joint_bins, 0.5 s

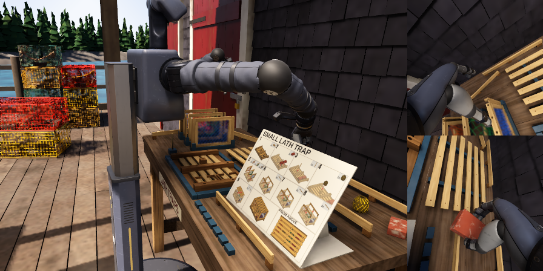R joints 102 65 -124 98 106 -38 -39, 522 -323 149, 2 -16 -99, 52 84 -12, 45, tips 16 16 124, 24 76 125, 6 76 125, -10 42 56, -22 42 51. L joints 64 49 -44 116 54 -97 48, 542 230 332, 0 0 -100, -100 0 0, 96, tips 15 12 123, 23 -106 124, 6 -106 125, -10 -40 67, -22 -39 59. Torso joints 819. Base. Camera -300 -1198 545, 40 87 -27, 91 -41 2

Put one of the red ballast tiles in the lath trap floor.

133 132 137 194 88 116 163 80 128 128 128 128 128 128 128 128 128 128 128 128 128 128 128 129 128 128 127 129 127 128 255 128 128 128 128 128 128 128 128 128 128 128 128 128 128 128 126 128 128 128
